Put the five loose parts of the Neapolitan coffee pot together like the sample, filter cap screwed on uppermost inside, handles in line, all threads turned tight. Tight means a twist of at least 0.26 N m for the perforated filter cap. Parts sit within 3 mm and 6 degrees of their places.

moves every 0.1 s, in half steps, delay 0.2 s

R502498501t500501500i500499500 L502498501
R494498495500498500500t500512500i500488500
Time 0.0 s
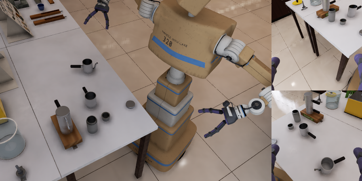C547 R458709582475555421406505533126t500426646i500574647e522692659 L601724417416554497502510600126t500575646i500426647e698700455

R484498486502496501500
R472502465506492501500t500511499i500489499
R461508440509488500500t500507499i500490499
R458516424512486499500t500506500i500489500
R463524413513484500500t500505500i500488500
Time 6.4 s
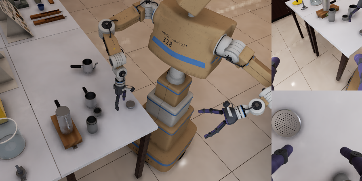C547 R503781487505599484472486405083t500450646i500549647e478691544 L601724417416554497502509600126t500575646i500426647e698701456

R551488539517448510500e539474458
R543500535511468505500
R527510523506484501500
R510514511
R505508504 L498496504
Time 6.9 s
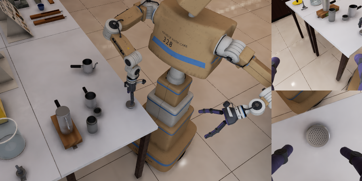C547 R516779497499600499521499402083t500450646i500549647e486683534 L601725417416554497502509600126t500575646i500426647e698701455

R501500503500500500500
hold
hold
R500506500
R499518497
R499534497
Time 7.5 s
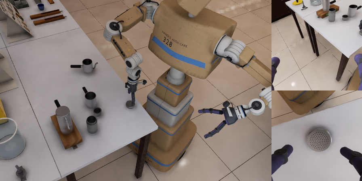C547 R517780498500600500522500402083t500450646i500549647e487685533 L601724417416554497502509600126t500575646i500426647e698701455

R499544497
R501542498
R499532502
R501518503
R500508504
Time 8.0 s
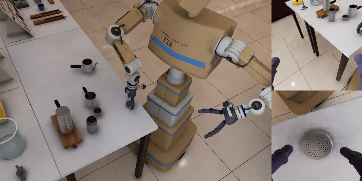C547 R517790496500600500522500402083t500450646i500549647e489692532 L601724417416554497502509600126t500575646i500426647e698701455

hold
hold
hold
Rt500513500i500488500 Lt500488500i500512500
hold
Rt500511500i500488500 Lt500489500i500511500
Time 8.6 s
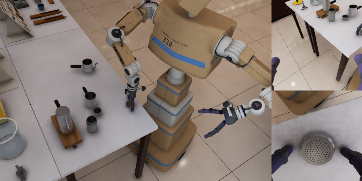C547 R517793496500600500522500402083t500450646i500549647e490694532 L601724417416554497502509600126t500575646i500426647e698701455

Rt500505500 Lt500493499i500510499
Rt500506499i500489499 Lt500494500i500511500
Rt500517496i500475494 Lt500495500i500511500
Rt500527492i500462487 Lt500494500i500511500
Rt500527492i500462487 Lt500493500i500505500
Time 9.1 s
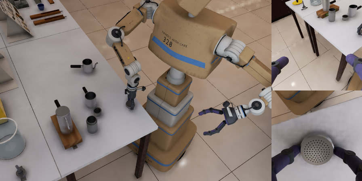C547 R517793496500600500522500402056t500463646i500536647e490694532 L601724417416554497502509600098t500559646i500444647e698701455

Ri500463488 Lt500492500i500505500
Rt500523494i500466489 Li500501500
Rt500522494i500468490 Li500512499
Rt500521495i500470491 Lt500500499i500501500
Rt500520495i500471492 Lt500498500
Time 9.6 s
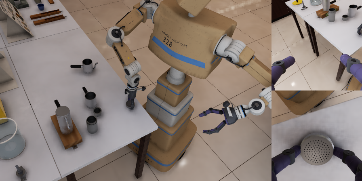C547 R517793496500600500522500402052t500465646i500534646e490694532 L601724417416554497502509600078t500549646i500454647e698701455

hold
R499490502t500519496i500472493 L497502501504498502500
R498478504 L491514496509496504500t500499500
R493460506500496500500 L474526495514496504500
R484440510501486498500 L453540501519498502500
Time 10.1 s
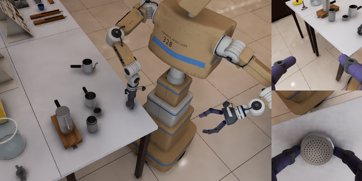C547 R517793496500600500522500402052t500465646i500535646e489693532 L600725416416553497501508600074t500546646i500455647e698701455

R478430514501478498500e476442513 L442546506522500501500e471488463
R475434517500474500500t500518496i500473493 L441544508518500499500e456520462
R471436520500470500500 L440540512516502499500
R470434522502468501500 L433542516514506493500
R466428522502466501500 L419548518512510488500
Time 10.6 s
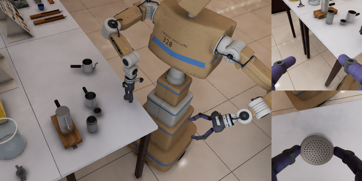C547 R512778499500600499536499407053t500465646i500535646e484681536 L588736416415552505500491600074t500546646i500455647e691700448

R467436520501472498500 L410550518507512484500
R475456515501486498500 L407548517502514477500
R489476510502496501500 L414544505494514469500
R498488505 L426538493484514462500
L438530482474514460500e369450464
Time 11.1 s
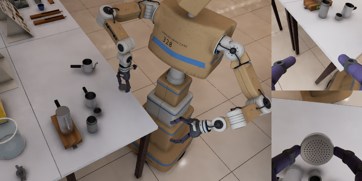C547 R504762503500600499558499418053t500465646i500535646e477669544 L566750420423561519508481598074t500546646i500455647e665712437

L455520473472512461500e388434475
R500498504 L472514470474508466500e406438485
L485506475480504477500
L493502486486502487500
hold
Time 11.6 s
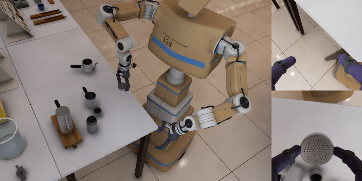C547 R504761504500600500558500419053t500465646i500535646e477668544 L552760414450586513516495599074t500546646i500455647e634701429

hold
hold
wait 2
L500494504
L501494507
hold
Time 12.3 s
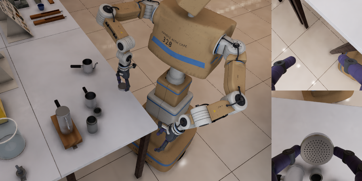C547 R504761504500600500558500419053t500465646i500535646e477668544 L551761411455589508517500599074t500546646i500455647e630698429

hold
hold
B500500498
B500498490
B500495478
B500493465
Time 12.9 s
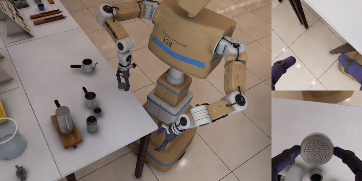C547 R504761504500600500558500418053t500465646i500535646e477668544 L551760412455589508517500599074t500546646i500455647e630699429

B500491453
B501489442
B501488435
L501496503 B500487429
B500486425
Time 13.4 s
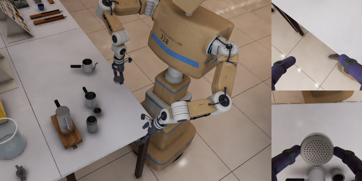C547 R495761520500600500545500411053t500465646i500535646e475668564 L528760422457589514532500595074t500546646i500455647e608698427

B500485427
B500486428
B500487432
B500488439
B500490449
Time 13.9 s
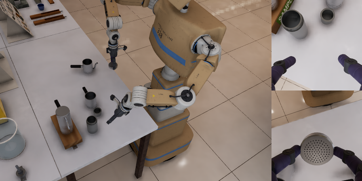C547 R486761550500600500522500402053t500465646i500535646e478668601 L494760447462589525554500584074t500546646i500455647e569698433

B500492460
B500495473
B500497486
hold
hold
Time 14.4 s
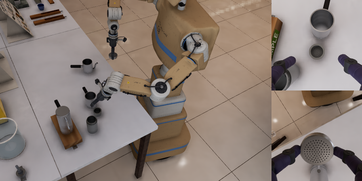C547 R484761575500600500501500400053t500465646i500535646e486668623 L471760473468589532570500571074t500546646i500455647e546698442

hold
hold
hold
L505506504500496500500
L507520503500490500500
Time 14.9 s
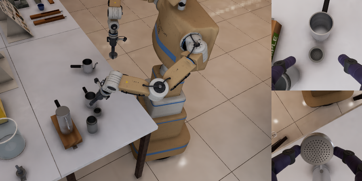C547 R485761576500600500501500400053t500465646i500535646e486668624 L470760474468589532571500571074t500546646i500455647e545698442

L509534504498472499500
L510546507498456499500
L509552509500450500500
L505550509499452502500
L501538507499468502500
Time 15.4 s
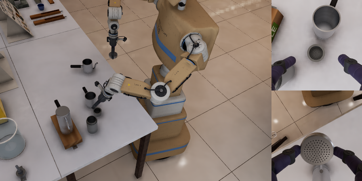C547 R485761576500600500501500400053t500465646i500535646e486668624 L471767474464590526559500581074t500546646i500455647e548705442

L500526504499486502500
L501512503499496502500
hold
hold
hold
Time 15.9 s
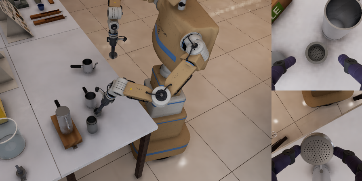C547 R485761576500600500501500400053t500465646i500535646e486668624 L471778475458589515533500595074t500546646i500455647e551713444

hold
hold
L499496502
hold
L501496503
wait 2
L497504503e495510511
L491516505e494518519
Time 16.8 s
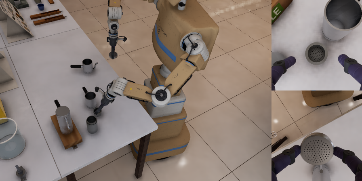C547 R485761576500600500501500400053t500465646i500535646e486668624 L471778475457589514533500595074t500546646i500455647e551713444

L490532507e494522523
L489544504500498500500
L494542504
L499530502
L504518502
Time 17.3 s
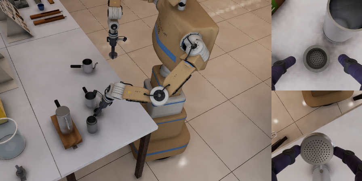C547 R485761576500600500501500400053t500465646i500535646e486668624 L468786476458589515532500595074t500546646i500455647e550717448

L504508502
hold
L502498501
hold
hold
Lt500494500i500506500
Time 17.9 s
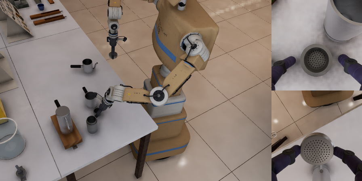C547 R485761576500600500501500400053t500465646i500535646e486668624 L468791476457589514532500595074t500546646i500455647e550719450

Lt500488500i500512500
Lt500488500i500512500
Lt500488500i500512500
Lt500498500i500504500
Lt500489497i500517496
Lt500498499i500503499
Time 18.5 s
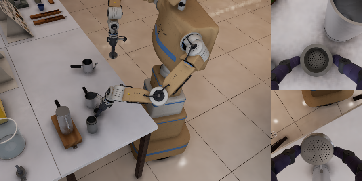C547 R485761576500600500501500400053t500465646i500535646e486668624 L468791476457589514532500595050t500533646i500467647e550719450

Lt500487497i500517495
Lt500480494i500528490
Lt500477493i500533487
L502494501i500533487
L502482501t500480494i500530489
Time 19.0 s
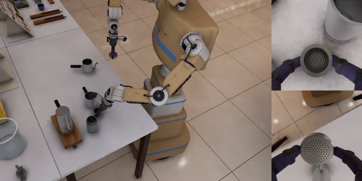C547 R485761576500600500501500400053t500465646i500535646e486668624 L468791476457589514532500595039t500528645i500472646e550719450

L502462501t500481494i500528490
L503436499t500483495i500526491
L499412497t500484495i500525492
L497396497500502500500i500524493
L495392491t500485496
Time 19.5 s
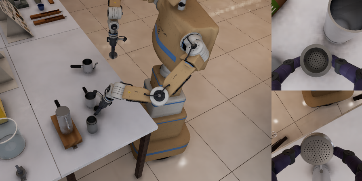C547 R485761576500600500501500400053t500465646i500535646e486668624 L468783476457589514532500595038t500527645i500472646e550716448

L488406479501502498500i500523493
L479420464t500486496
L465452442i500522493
L453480426t500487496
L454502428500502500500i500521494
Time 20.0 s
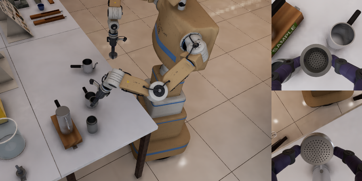C547 R485761576500600500501500400053t500465646i500535646e486668624 L465758470457589515533500594038t500527645i500472646e544704445

L459516435t500487497
L475516458497500501500
L491512481
L500506496
L504502502t500488496i500519494
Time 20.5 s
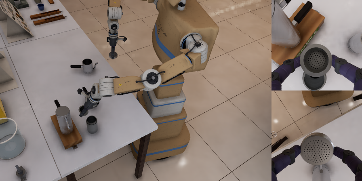C547 R484761576500600500501500400053t500465646i500535646e486668624 L453759453458589517534498594038t500527646i500472646e535692452

Lt500488497
hold
Li500520494
hold
L510498502
L518498499499500502500
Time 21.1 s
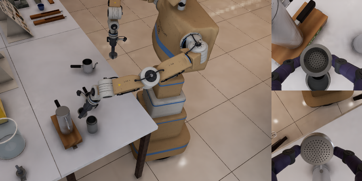C547 R485761576500600500501500400053t500465646i500535646e486668624 L452760452458589516534499594039t500527646i500472646e534691454

L529502498498500504500e532524460
L544504491498500504500i500519495
L552506488498500504500
L547508489498500505500
L531510494
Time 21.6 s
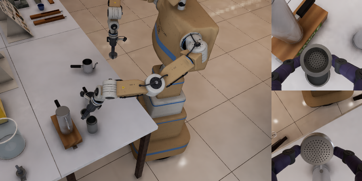C547 R485761576500600500501500400053t500465646i500535646e486668624 L458761450456589514534501594039t500528646i500472646e542696445

L516510499
L506512501t500489497i500518495
L504514502i500517495
L505516502i500518495
L504516502
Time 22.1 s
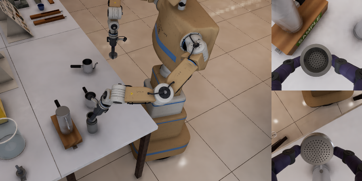C547 R485761576500600500501500400053t500465646i500535646e486668624 L464765448454588513534503594039t500527646i500472646e550702439

L501512503
L503504503
hold
hold
Lt500491498i500515496
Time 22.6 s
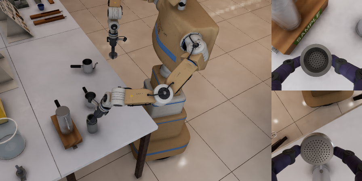C547 R485761576500600500501500400053t500465646i500535646e486668624 L465769448454588514534503594039t500527646i500472646e550704440

L503494503t500497499i500506499
Lt500501500i500499500
L501494503t500503500i500497500
L501490503t500505500i500495500
L503486503t500516500i500485500
L505480502t500522500i500478500
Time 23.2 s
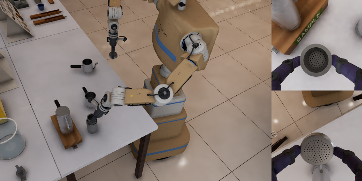C547 R485761576500600500501500400053t500465646i500535646e486668624 L465769448454588513534503594044t500530646i500470647e550704439

L507478503499502502500i500482500
L519478506493510506500
L532484512482524511500
L533492515466542517500
L527500512452556522500
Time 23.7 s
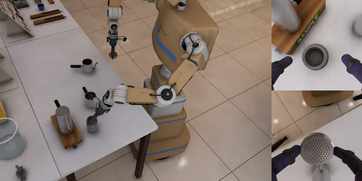C547 R485761576500600500501500400053t500465646i500535646e486668624 L467764449452587512539508592087t500552646i500449647e553703437

L524506511446560522500
L522506510444560521500
L520506509441558519500
L520508509439556518500
L521508512435556517500
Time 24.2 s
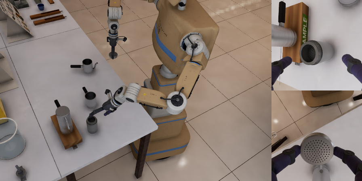C547 R485761576500600500501500400053t500465646i500535646e486668624 L473765451440580500571553546088t500553646i500448647e566706430

L519508511434552514500e524500491
L520508509431550510500
L518508508428550509500
L517510510427548506500
L518510508425544505500
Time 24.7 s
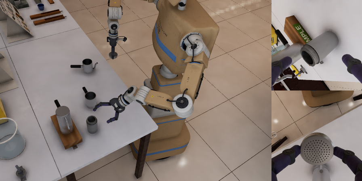C547 R485761576500600500501500400053t500465646i500535646e486668624 L478768453428568487568566469088t500553646i500448647e574707427

L518510508423542504500
L518512508424540503500
L515516507429534501500e475526521
L510518507436526500500e468528527
L501514503460514501500e475524521
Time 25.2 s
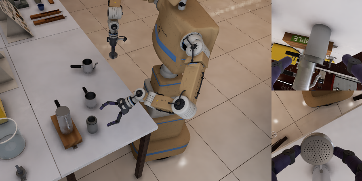C547 R485761576500600500501500400053t500465646i500535646e486668624 L483772454419554476541523412088t500553646i500448647e576711429

L495510502484506501500
L495502502495502502500
hold
hold
L494500499
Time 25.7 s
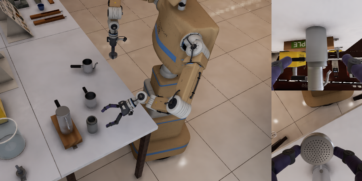C547 R485761576500600500501500400053t500465646i500535646e486668624 L482775454417547472532500405088t500553646i500448647e572715433

L482506496
L467512491
L455518488
L449522486
L451524486
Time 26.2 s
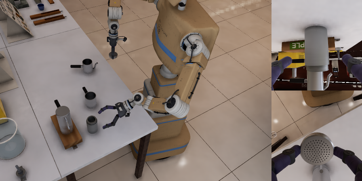C547 R485761576500600500501500400053t500465646i500535646e486668624 L476778452416547471532500405088t500553646i500448647e570716434

L461520489
L473512492
L486504496
L494500499
hold
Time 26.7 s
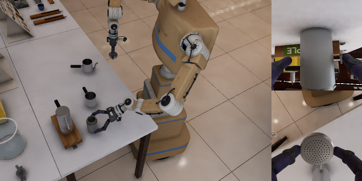C547 R485761576500600500501500400053t500465646i500535646e486668624 L465784449416547471532500405088t500553646i500448647e564719439

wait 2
Lt500486500i500511500
hold
Lt500488500i500511500
Lt500496500i500512500
Li500512500
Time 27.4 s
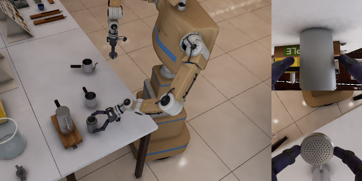C547 R485761576500600500501500400053t500465646i500535646e486668624 L465784449416547472532500405071t500543646i500455647e563719439

Lt500491500i500511500
Lt500492499i500508498
Lt500482496i500522494
Lt500474492i500537486
Lt500472492i500540485
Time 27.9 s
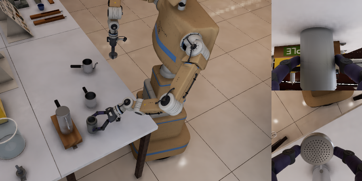C547 R485761576500600500501500400053t500465646i500535646e486668624 L465784449416547472532500405055t500537646i500465647e563719439

L504490502t500471491i500542483
L504478502
L509458504
L519436506i500541484e511466472
L529418509e518456464
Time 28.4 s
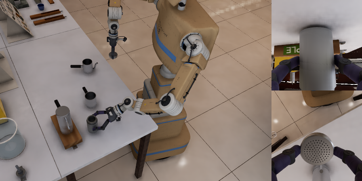C547 R485761576500600500501500400053t500465646i500535646e486668624 L465782449416547472532500405052t500535646i500466646e564718438

Rt500517497i500472492 L538412513
L543414513
L541418512
L534432511
L524456509
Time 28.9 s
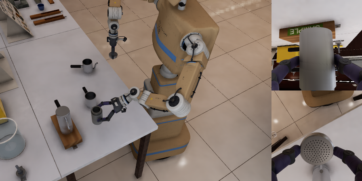C547 R485761576500600500501500400053t500465646i500534646e486668624 L473762451417547472532500405052t500535646i500466646e571708429

Ri500474492 L515474507
hold
hold
hold
L503496503
